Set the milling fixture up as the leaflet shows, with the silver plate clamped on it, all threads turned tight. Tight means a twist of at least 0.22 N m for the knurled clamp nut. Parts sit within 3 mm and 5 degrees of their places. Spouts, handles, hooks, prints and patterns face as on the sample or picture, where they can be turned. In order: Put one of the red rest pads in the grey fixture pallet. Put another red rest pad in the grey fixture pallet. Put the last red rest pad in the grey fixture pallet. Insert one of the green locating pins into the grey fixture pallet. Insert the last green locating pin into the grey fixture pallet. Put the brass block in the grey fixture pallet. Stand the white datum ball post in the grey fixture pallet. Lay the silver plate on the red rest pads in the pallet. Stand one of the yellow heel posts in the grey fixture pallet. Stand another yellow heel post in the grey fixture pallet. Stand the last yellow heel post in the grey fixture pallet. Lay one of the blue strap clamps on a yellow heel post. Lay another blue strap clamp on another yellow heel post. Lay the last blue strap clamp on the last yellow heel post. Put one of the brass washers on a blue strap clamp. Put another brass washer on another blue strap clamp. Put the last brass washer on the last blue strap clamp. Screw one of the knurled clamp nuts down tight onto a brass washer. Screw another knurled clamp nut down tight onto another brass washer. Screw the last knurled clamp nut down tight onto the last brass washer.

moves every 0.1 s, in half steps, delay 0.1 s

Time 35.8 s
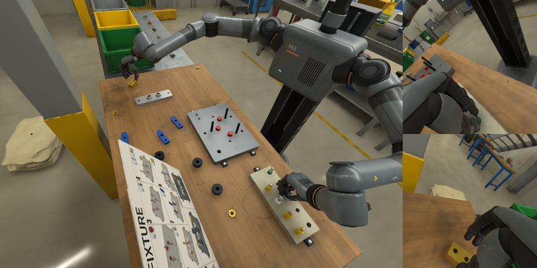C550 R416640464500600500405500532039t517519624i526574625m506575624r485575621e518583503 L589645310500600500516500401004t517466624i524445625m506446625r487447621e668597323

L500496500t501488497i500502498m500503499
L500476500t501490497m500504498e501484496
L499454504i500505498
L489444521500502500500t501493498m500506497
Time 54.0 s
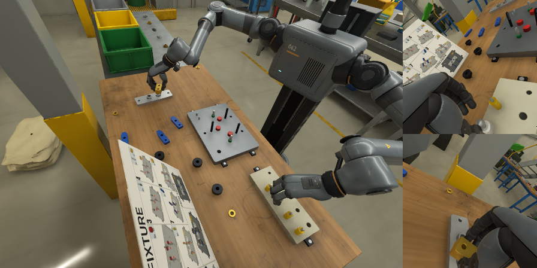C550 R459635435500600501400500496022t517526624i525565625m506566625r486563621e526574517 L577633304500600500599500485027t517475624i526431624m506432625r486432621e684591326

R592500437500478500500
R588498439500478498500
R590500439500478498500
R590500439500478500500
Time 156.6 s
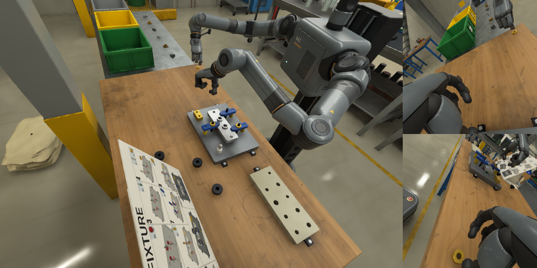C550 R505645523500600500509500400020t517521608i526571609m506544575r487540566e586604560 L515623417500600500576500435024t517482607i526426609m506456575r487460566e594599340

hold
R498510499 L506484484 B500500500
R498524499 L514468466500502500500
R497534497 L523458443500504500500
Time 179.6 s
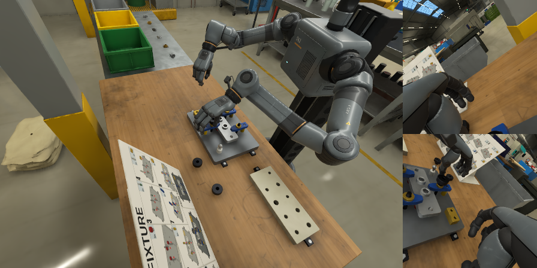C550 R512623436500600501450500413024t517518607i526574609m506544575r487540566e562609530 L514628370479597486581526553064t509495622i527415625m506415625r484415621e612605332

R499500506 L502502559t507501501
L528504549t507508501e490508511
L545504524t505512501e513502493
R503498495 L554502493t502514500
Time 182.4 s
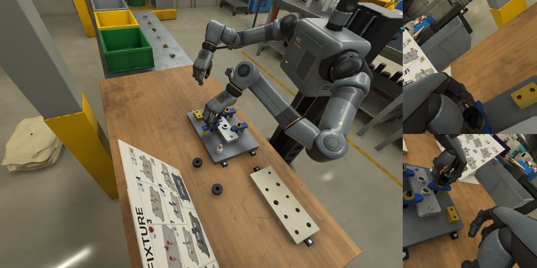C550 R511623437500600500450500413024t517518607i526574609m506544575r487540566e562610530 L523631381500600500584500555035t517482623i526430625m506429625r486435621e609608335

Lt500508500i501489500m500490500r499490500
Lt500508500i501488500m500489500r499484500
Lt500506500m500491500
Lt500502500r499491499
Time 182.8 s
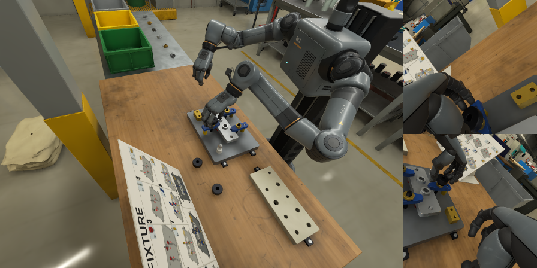C550 R511623437500600500450500413024t517518607i526574609m506544575r487540566e562610530 L523631381500600500584500555053t517489623i527420625m506420625r485423622e609608335

hold
hold
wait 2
L502498500t500496500i500501500m500501500r500503500
Lt500491500i500504500m500502500r501506500
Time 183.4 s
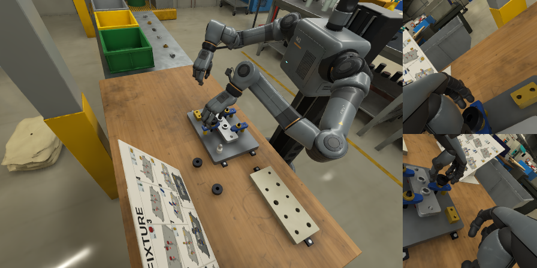C550 R511623437500600500450500413024t517518607i526574609m506544575r487540566e562610530 L523631381500600500584500555056t517490623i527417625m506417625r484417621e609608335

Lt500494500i500505500m500505500r500505500
Lt500495500i500505500m500505500r500505500
Lt500497500i500505500m500505500r500505500
Lt500497500i500505500m500505500
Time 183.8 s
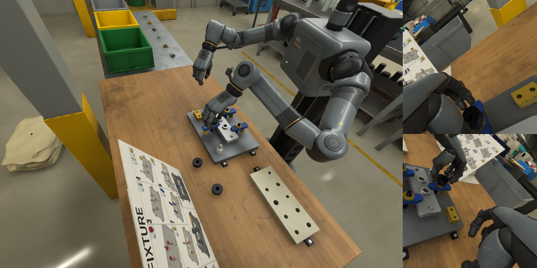C550 R511623437500600500450500413024t517518607i526574609m506544575r487540566e562610530 L523631381500600500584500555044t517483623i526422625m506422625r485423621e609608335

Lt500497500i500505500m500505500r500504500
Lt500497500i500505500m500505500r500504500
Lt500496500i500505500m500505500r500504500
Lt500501500i500505500m500505500r500504500
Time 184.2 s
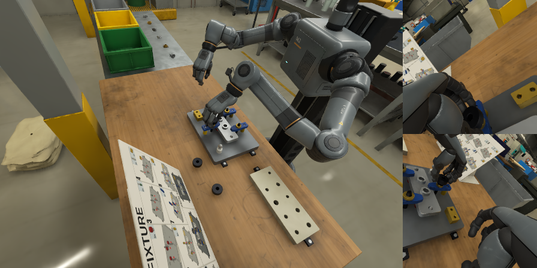C550 R511623437500600500450500413024t517518607i526574609m506544575r487540566e562610530 L523631381500600500584500555035t517480624i526428625m506428625r485428621e609608335

Li500503500m500505500r500504500
Lt501493499i500504499m500502499r500505500
Lt502480495i499509497m500504498
Lt503469491i499515495m500507497
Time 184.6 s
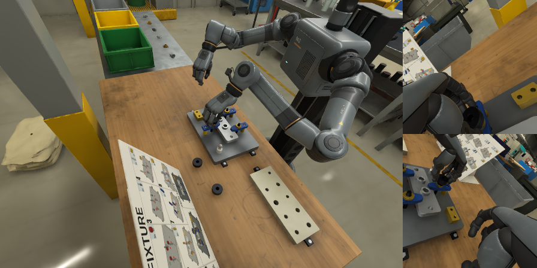C550 R511623437500600500450500413024t517518607i526574609m506544575r487540566e562610530 L523631380500600500584500555032t517480623i526431625m506431625r486434621e609608335

Lt503469490i499516495m500508497
Li499518495m500509497r500501500
Lm500510497
hold
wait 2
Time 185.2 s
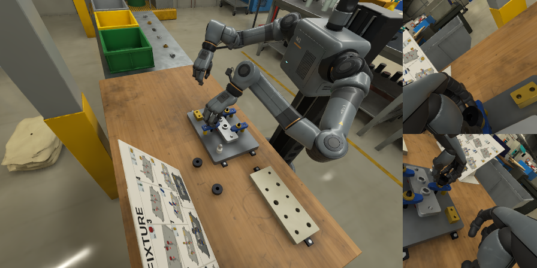C550 R511623437500600500450500413024t517518607i526574609m506544575r487540566e562610530 L523631381500600500584500555030t517477623i526431625m506430625r486436621e609608335

L500498498500530500500
L500498498500558500500e543472467
L500498498500570500500
L500498498500570500500
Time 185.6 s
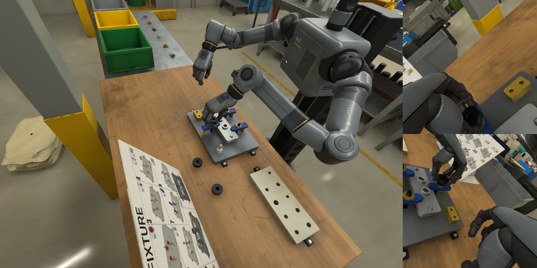C550 R511623437500600500450500413024t517518607i526574609m506544575r487540566e562610530 L523631381500600500595500530030t517477623i526431625m506431625r486436621e613605331

L500498498500570502500
L498498499500570502500
L498498499500572500500
L498498499500572500500
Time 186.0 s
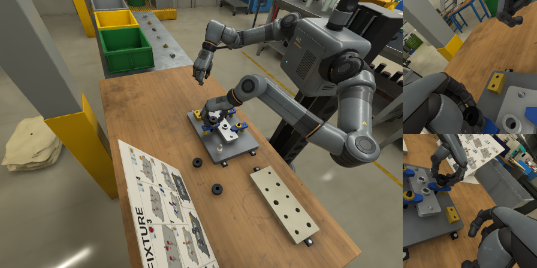C550 R512623437500600500450500413024t517518607i526574609m506544575r487540566e562609530 L524631381500600500598500479030t517477623i526431625m506431625r486436621e621600326

L498498500500570502500
L498498500500570502500
L498498500500572500500
L499498502500568500500t499470490m500508497
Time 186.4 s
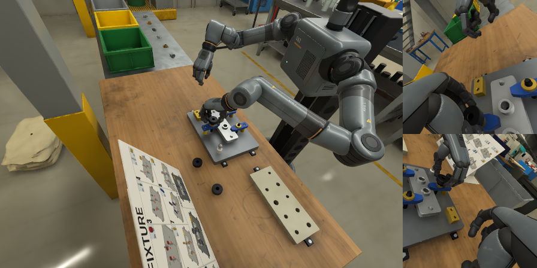C550 R512623437500600500450500413024t517518607i526574609m506544575r487540566e562609530 L523631380500600500574500433029t520477623i526430625m506432624r486436621e620596325

L499498502500544500500
hold
L500500500500498500500t496470490
hold
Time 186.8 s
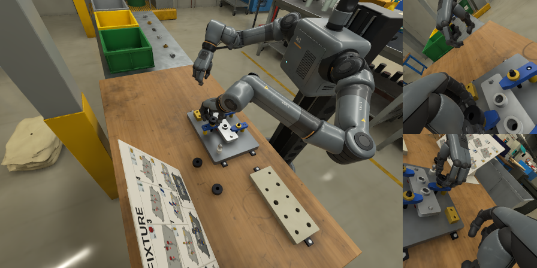C550 R511623437500600500450500413024t517518607i526574609m506544575r487540566e562609530 L523631380500600500556500417029t521477623i526430625m506432624r486436621e616596327

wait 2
Lt496471490
Lt498477493i499515496m500506498
L500498502t498491498i500506499m500502499
L500496502t500501500i500499500m500499500
Lt500501500i500499500m500499500r500498500
Lt500501500i500498500m500499500r500497500
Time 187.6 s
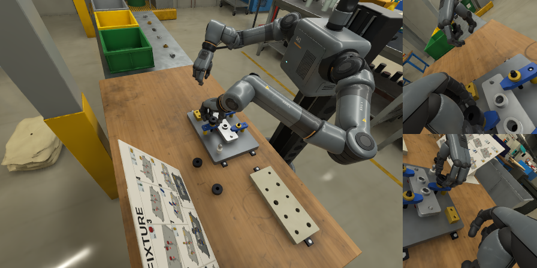C550 R511623437500600500450500413024t517518607i526574609m506544575r487540566e562609530 L523631380500600500558500418031t520478623i526429625m506431624r486436621e616596327

Lt500501500i500498500m500498500r500496500
L500498500t500504500i500495500m500495500r499494500
L500486500t498508500i501493500m500492500r499489500
L500470498t497502500i500499500m500497500r499494500
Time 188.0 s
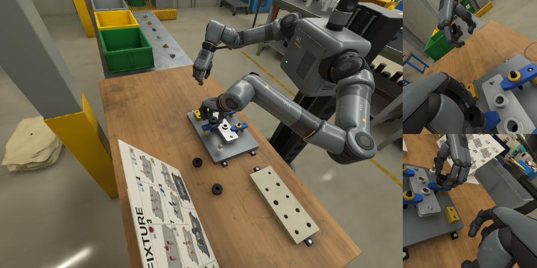C550 R511623437500600500450500413024t517518607i526574609m506544575r487540566e562609530 L523631380500600500557500418037t520481623i526426625m506428625r485432621e616596327

L502458475500492500500t497503500i500497500m500495500r499493500
L504456448500484500500
L505472419500476500500
L504492398500468500500m500499500r500498500
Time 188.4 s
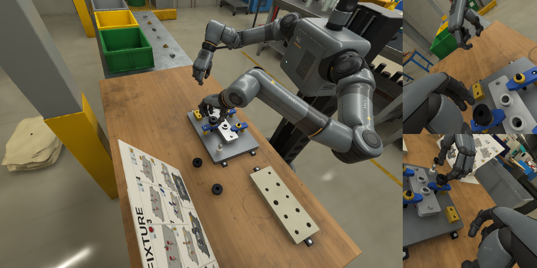C550 R511623437500600500450500413024t517518607i526574609m506544575r487540566e562609530 L523623375500600500562500421047t517485624i526422625m506422625r485423621e618592325

L504510390500466500500
L504518390500466500500
L504524390500468500500
L505526392500468500500e537482493
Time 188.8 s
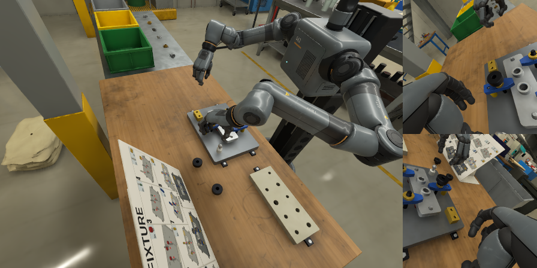C550 R511623437500600500450500413024t517518607i526574609m506544575r487540566e562609530 L524623352500600500579500439048t517486624i526421625m506421625r485421621e629588322

L505532394500468500500
L504538398500468500500
L504548406500470500500
L502554413500474500500
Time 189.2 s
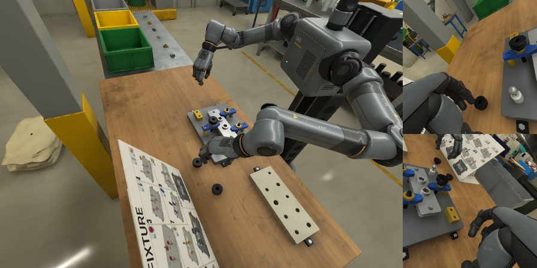C550 R511623437500600500450500413024t517518607i526574609m506544575r487540566e562609530 L526630329500600501591500459048t517486624i526421625m506421625r485421621e635586321

L501552438498482499500
L502544467498490499500
L501526487
hold
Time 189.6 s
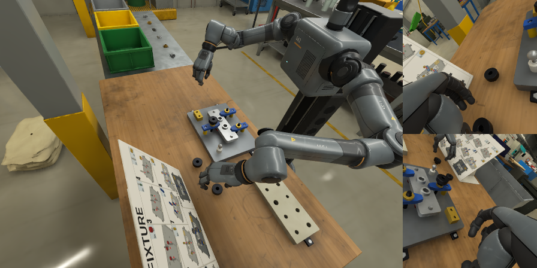C550 R511623437500600500450500413024t517518607i526574609m506544575r487540566e562609530 L526641315501600500596500473048t517486623i526421625m506421625r485421621e636590321

L500500502
hold
L500502500
L503512497500498502500
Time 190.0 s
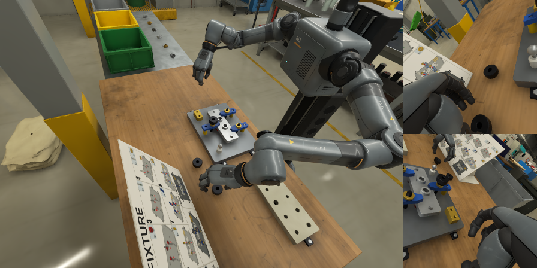C550 R511623437500600500450500413024t517518607i526574609m506544575r487540566e562609530 L526642315500600500596499473048t517486623i526421625m506421625r485421621e636590321

L507526496t500497500i500503500m500502500r500502500
L505534497500500500500t500495500i499506500m500505500r500505500
L501534498t500495500m500505500
L500522500t500495500i499506500m500505500r500505500
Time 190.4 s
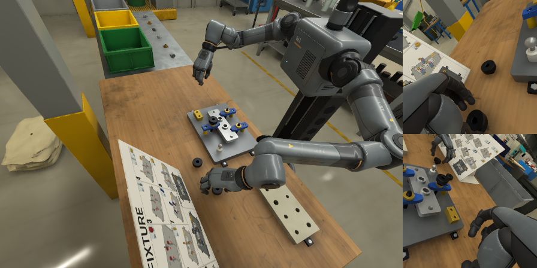C550 R512623437500600500450500413024t517518607i526574609m506544575r487540566e562609530 L527647314500600500596500474044t517484624i526424625m506423625r485423621e637592322

Lt500496500i499507500m500505500r500504500
Lt500496500i499507500m500505500r500504500
Lt500501500i500504500m500505500r500504500
Li500501499m500505500r500504500
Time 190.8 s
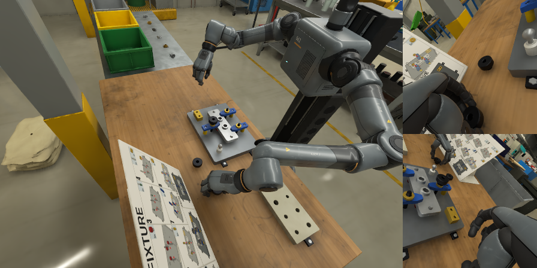C550 R511623437500600500450500413024t517518607i526574609m506544575r487540566e562609530 L527650314500600500596500473034t517480624i526430626m506429625r485428621e637593322

Li500501499m500505500r500504500
Lt500495500i500505499m500500499r501507500
Lt500489499i499508499m500500499r501507500
L500492500t500487498m500500499
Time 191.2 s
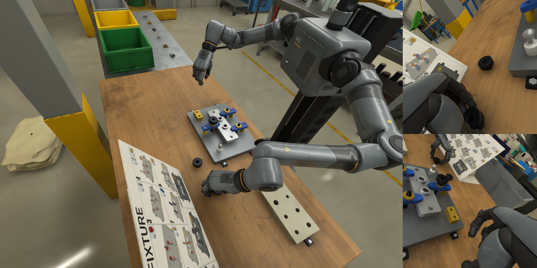C550 R511623437500600500450500413024t517518607i526574609m506544575r487540566e562609530 L527650314500600500596500473033t517482624i525432625m506433625r486434621e637593322

L500480502t501488498i499508498m500503499
L507466519500508500500
L516456541500516500500i499509498r500501500e517468494
L523450562500522500500t502488498
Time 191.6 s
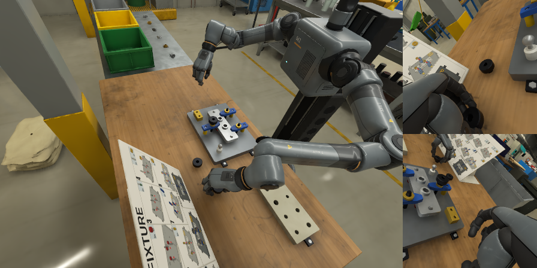C550 R511623437500600501450500413024t517518607i526574609m506544575r487540566e562609530 L528647315500600500596500471031t516480624i525432625m506431624r486439621e638592322

L530454579500528500500t502487497i499510497m500504499
L533458587500530500500t503486497i499511497
L533464587500532500500
L532466589500532500500t502485497
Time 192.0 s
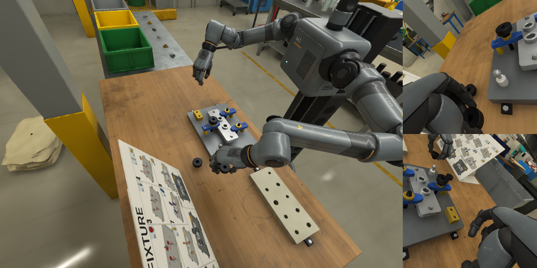C550 R511623437500600500450500413024t517518607i526574609m506544575r487540566e562609530 L534637331500600500589500454031t516480624i525433625m506432624r486439621e643584320

L532468589500532500500
L534470588501532498500
L534472588501532498500e501488498
L534474590500534500500e498490499
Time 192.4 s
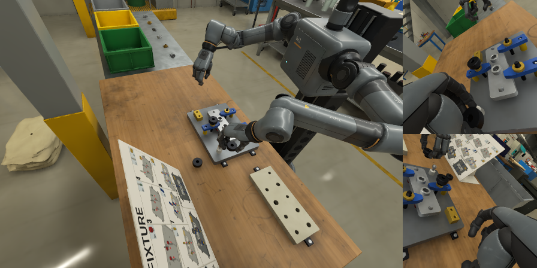C550 R511623437500600500450500413024t517518607i526574609m506544575r487540566e562609530 L541630350500600500575500434031t516480624i525433625m506432624r486439621e645581320

L532476591500534500500e491500498
L532482589502532500500
L530490581502528500500
L523500562500522500500
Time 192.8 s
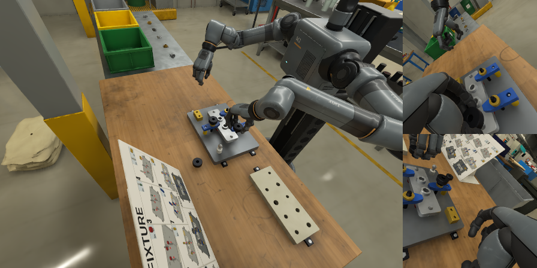C550 R511623437500600500450500413024t517518607i526574609m506544575r487540566e562610530 L548625370500600499556500417031t516480624i525433625m506432624r486440621e643580320

L514508540500514500500
L507508521502508500500
hold
hold
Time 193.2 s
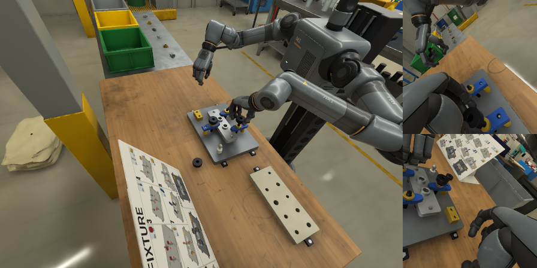C550 R511623437500600500450500413024t517518607i526574609m506544575r487540566e562610530 L551626380500600500546500411031t516480624i525433625m506432624r486439621e640583320

hold
Lt503485497
L500502502
L501508504
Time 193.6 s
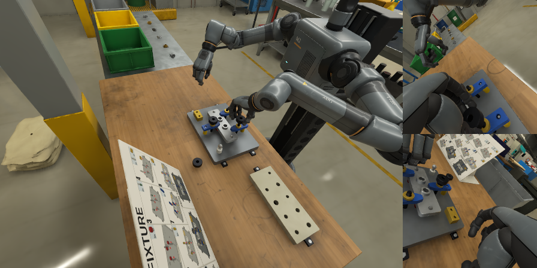C550 R511623437500600500450500413024t517518607i526574609m506544575r487540566e562610530 L551626380500600500546500411031t516480624i525433625m506432624r486439621e640583320

L501510504
L500510502
L500510500
L500510500
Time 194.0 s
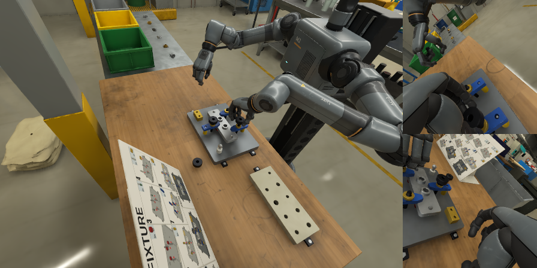C550 R511623437500600500450500413024t517518607i526574609m506544575r487540566e562610530 L551629381500600500546500411031t517480624i525433625m506432624r486439621e640584320

L500510500
L500498500
hold
hold
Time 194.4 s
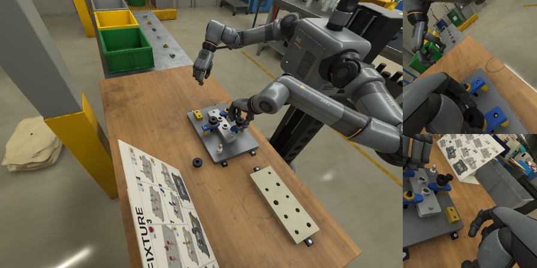C550 R512623437500600500450500413024t517518607i526574609m506544575r487540566e562610530 L551629380500600500546500411031t517480624i525433625m506432624r486440621e640584320

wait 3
Lt502486498m500502500
Lt501493499i500505499m500501500
L500498502t500501500i500499500m500500499
L499494504510500506500m500499500r500499500
L498494507521500509500t500501500i500498500m500498500r500498500
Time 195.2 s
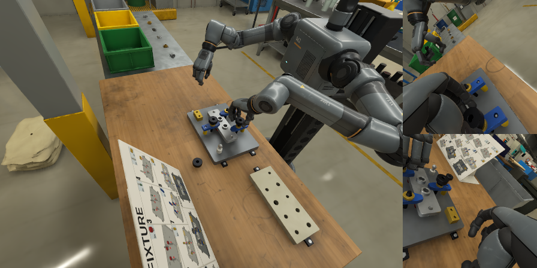C550 R511623437500600500450500413024t517518607i526574609m506544575r487540566e562610530 L551629380500600500546500411032t517481624i525432625m506432624r486440621e640584320

L496494507526500512500t500500499i500497500m500497500r500497500
L496494507524500513500t500500499i500496500m500496500r500496500
L496494507519500510500t500503500i501489500m500490500r499487500
L492496508514500507500t500506500i501485500m500486501r498480501
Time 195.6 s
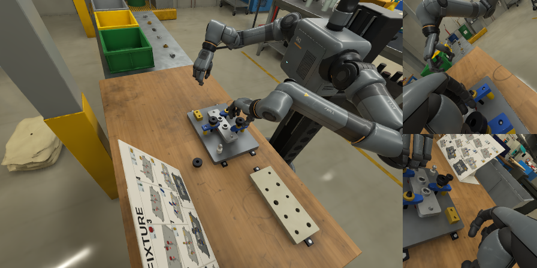C550 R512623437500600500450500413024t517518607i526574609m506544575r487540566e562610530 L550628382491598516545519413043t517489623i526430625m506429624r486437621e646589321

L476498510t500505500m500488500
L460500514r499488500
L462500528t499498500
L473502542502500500500t500494500
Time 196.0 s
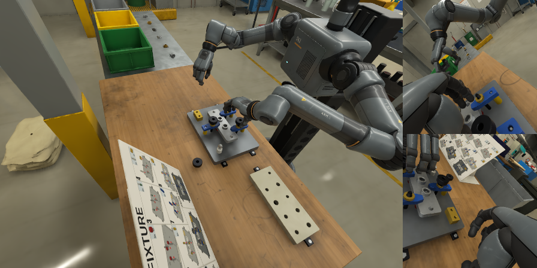C550 R512623437500600501450500413024t517518607i526574609m506544575r487540566e562610530 L546627383488597522544525414068t517500623i527415625m506416625r484417622e643593322

L497502548t502492500
L521500544t505492500e504494499
L542500529t507494501e526482496
L551502508t510498501e544474493
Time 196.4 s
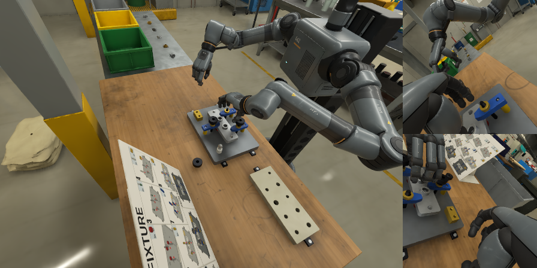C550 R511623437500600501450500414024t517518607i526574609m506544575r487540566e562609530 L543627391488597523544526414061t509492622i527415625m506415624r484415621e638594322

L547504480t509505501
R503498495 L530504462t505509501
L503506454t502512500
L481504455t497513500
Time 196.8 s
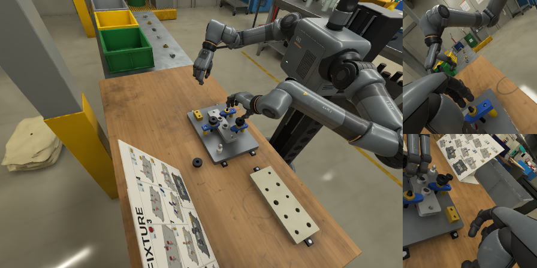C550 R512622437500600500450500414024t517518607i526574609m506544575r487540566e562610530 L552627390488597523544526414053t523484623i527415625m506415624r484415621e646590321

L463502474t496511500
R496502501 L452502495t494506500
L457502519t494499500
R497502505 L473502540t494494500
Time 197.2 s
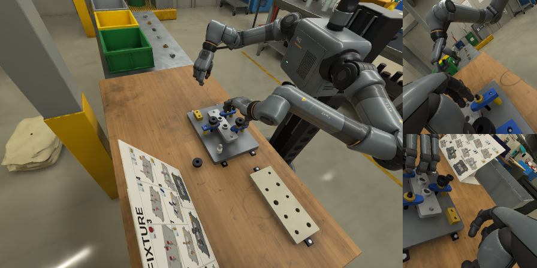C550 R512623436500600501450500413024t517518607i526574609m506544575r487540566e562610530 L546627384488597523545525414072t524504623i527415625m506415624r484415621e643592322

R499500506 L496502550t494489500
L521500551t499488500
L541500535502500500500t505489501
R504496501 L552500510t507493501e544472493
